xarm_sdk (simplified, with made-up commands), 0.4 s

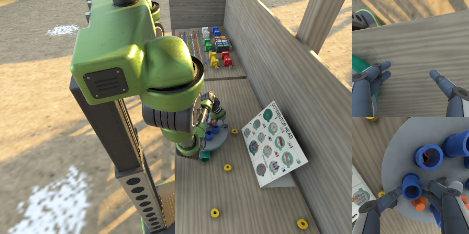R 403 147 964, -1 3 -100, -87 49 3, 29, tips 0 -22 143, 12 24 145, -12 24 146. L 336 492 934, 0 0 -100, 49 87 0, 80, tips 0 49 145, 12 -48 146, -12 -48 146. Base. Camera 16 -561 1888, 13 68 -72, 96 -26 -7
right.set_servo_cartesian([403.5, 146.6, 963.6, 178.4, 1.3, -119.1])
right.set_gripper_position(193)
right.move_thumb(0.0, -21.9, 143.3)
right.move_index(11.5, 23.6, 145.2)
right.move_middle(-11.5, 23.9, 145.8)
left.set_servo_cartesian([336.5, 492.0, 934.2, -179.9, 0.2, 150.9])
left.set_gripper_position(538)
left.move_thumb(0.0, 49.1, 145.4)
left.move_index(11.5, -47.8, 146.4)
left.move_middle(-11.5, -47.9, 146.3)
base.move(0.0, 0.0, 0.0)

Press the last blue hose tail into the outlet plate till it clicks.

right.set_servo_cartesian([402.2, 146.0, 961.1, 178.3, 1.0, -119.1])
right.set_gripper_position(94)
right.move_thumb(0.0, 13.8, 123.5)
right.move_index(11.5, -6.6, 133.5)
right.move_middle(-11.5, -7.1, 132.9)
left.set_servo_cartesian([337.5, 492.5, 933.8, -179.9, 0.1, 150.9])
left.set_gripper_position(539)
left.move_thumb(0.0, 49.0, 145.5)
left.move_index(11.5, -48.3, 146.2)
left.move_middle(-11.5, -47.8, 146.0)
base.move(0.1, 0.0, 0.0)
